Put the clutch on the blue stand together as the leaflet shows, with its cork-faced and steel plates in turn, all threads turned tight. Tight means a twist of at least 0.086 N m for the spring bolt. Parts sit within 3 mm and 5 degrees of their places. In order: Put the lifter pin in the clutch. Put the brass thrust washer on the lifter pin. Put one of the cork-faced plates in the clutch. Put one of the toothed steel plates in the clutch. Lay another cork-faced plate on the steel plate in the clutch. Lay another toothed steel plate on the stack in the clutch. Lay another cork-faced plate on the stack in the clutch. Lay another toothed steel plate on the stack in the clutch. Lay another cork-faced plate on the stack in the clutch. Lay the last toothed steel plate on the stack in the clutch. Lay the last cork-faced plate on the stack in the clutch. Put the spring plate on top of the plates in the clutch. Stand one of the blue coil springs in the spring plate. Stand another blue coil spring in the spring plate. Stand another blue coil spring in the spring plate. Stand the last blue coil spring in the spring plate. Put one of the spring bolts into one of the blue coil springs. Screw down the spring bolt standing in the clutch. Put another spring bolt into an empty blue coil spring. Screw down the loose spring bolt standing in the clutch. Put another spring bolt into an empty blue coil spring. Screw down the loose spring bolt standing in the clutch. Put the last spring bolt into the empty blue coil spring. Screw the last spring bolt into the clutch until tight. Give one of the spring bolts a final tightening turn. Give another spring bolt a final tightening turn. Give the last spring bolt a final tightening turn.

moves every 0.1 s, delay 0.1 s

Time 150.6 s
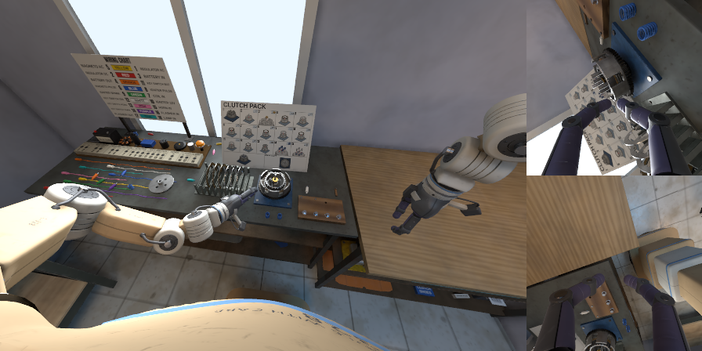C549 R595610305500600500449500414027t500478646i500522646e628520268 L492630345555547569435576499007t500512646i500488647e402567300 E508549

L481486513498509536500
L479489517497508534500
L477491520497506534500
L478493522497505533500e543472520
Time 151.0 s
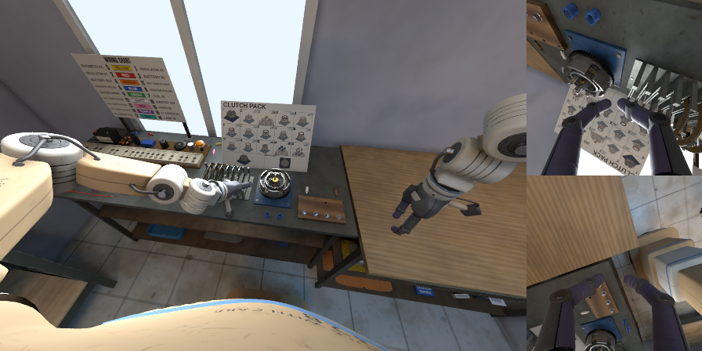C549 R595610305500600500449500414027t500478646i500522646e628520268 L483626350532571562407535509007t500512646i500488647e409550309 E508549

L482495520497504527500
L488496514497502520500
L494497506498501511500
hold
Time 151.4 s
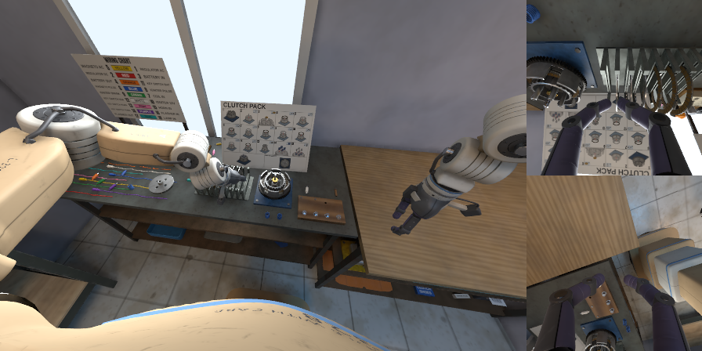C549 R595610305500600500449500414027t500478646i500522646e627520268 L476626357510580558401502514007t500512646i500488647e420544313 E508549

hold
hold
L499504503
L500509507
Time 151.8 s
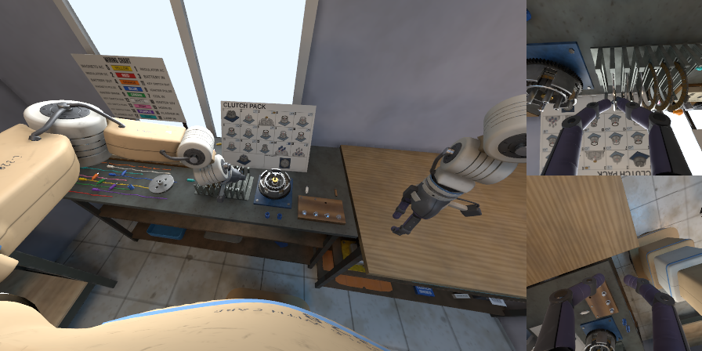C549 R595610305500600500449500414027t500478646i500522646e628520268 L476626358509581558401500514007t500512646i500488647e421544313 E508549

L500512508
L500510507t500496500i500505500
L499505504
L499501500501500500500t500496500i500505500
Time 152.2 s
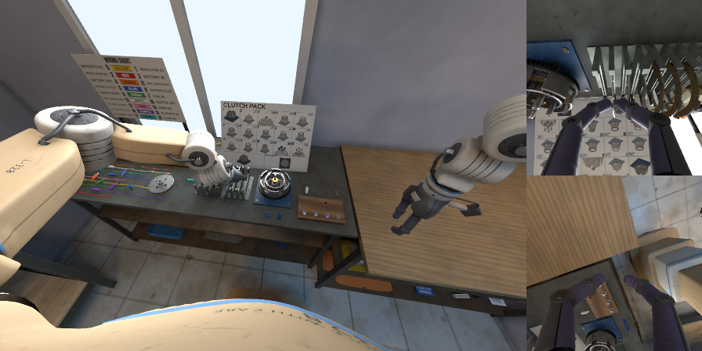C549 R595610305500600500449500414027t500478646i500522646e628520268 L476631361508581558401500514004t500511646i500490647e422547313 E508549

Lt500496500i500505500
Lt500498499i500505498
Lt500487493i500521488
L499498499t500477486i500535476
L499494499t500472481i500540468
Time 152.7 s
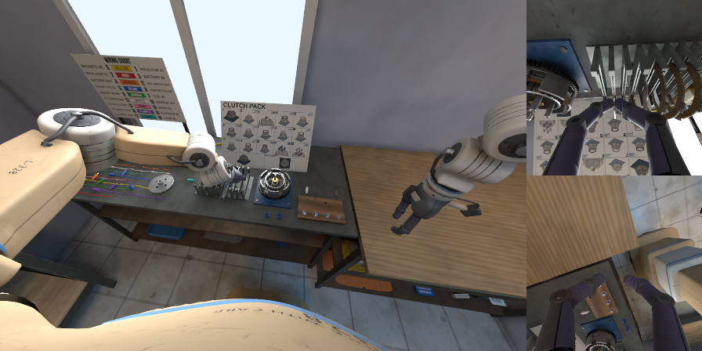C549 R595610305500600500449500414027t500478646i500522646e628520268 L476631361508581558401500514000t500507645i500494646e422547313 E508549

L499490499t500473482i500539469
L499489498i500540469
L499488498
L499480499500499499500
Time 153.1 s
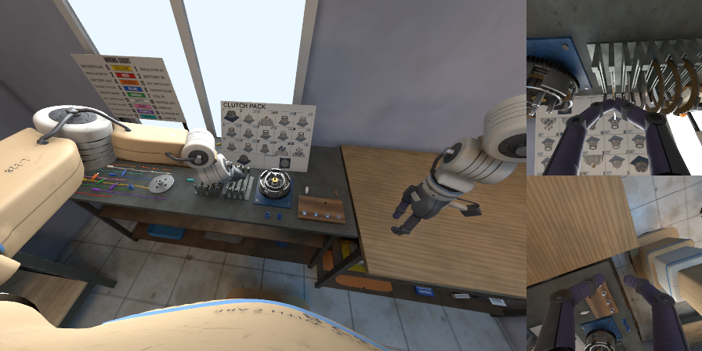C549 R595610305500600500449500414027t500478646i500522646e628520268 L476628361508581558401500514000t500506644i500494646e421545313 E508549

L499472499500499498500
L499461497500498494500e488479500
L500456495501497488500e479478496
L502468494501496481500
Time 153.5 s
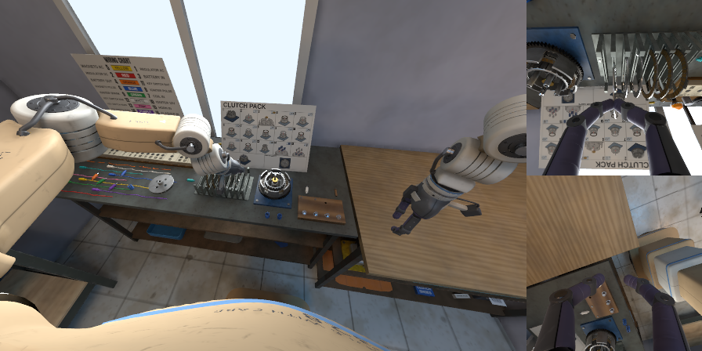C549 R595610305500600500449500414027t500478646i500522646e628520268 L476615361513580559401507512000t500505644i500494646e415537312 E508549

L506484494501495474500
L510498494502494469500
L513504494503494467500
L515507494503494466500
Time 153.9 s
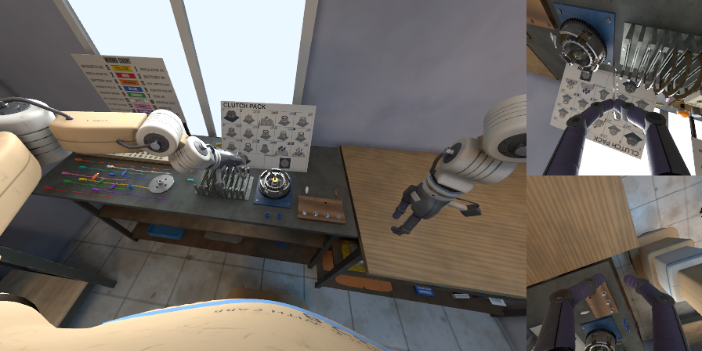C549 R595610305500600500449500414027t500478646i500522646e628520268 L481609359537569562410544505000t500505644i500494646e399547305 E508549

L516508494503493466500e480543477
L517509493504493466500e493545480
L517510493504493467500
L519512494504493466500
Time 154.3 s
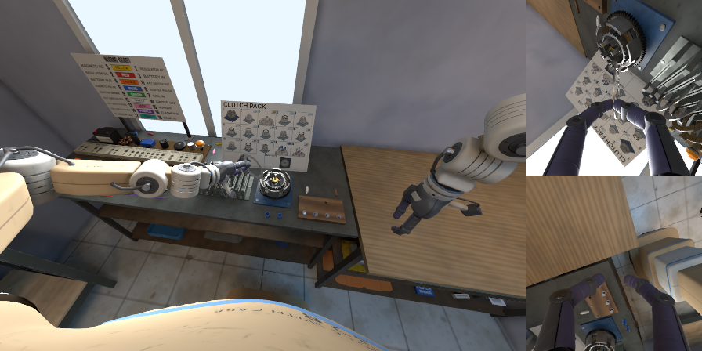C549 R595610305500600500449500414027t500478646i500522646e628520268 L489612357557544569440580499000t500505644i500494646e395564297 E508549

L521513494504493465500
L523513493504492466500
L523514493504493469500
L523519492503495478500
